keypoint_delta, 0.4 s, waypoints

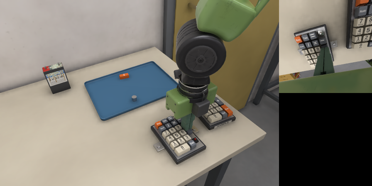R 104 426 346, 0 100 0, 89 0 46, 0. Base. Camera 452, -3 65 76, 100 5 0

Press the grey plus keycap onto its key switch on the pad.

R490485514480499485523499515 B500500500
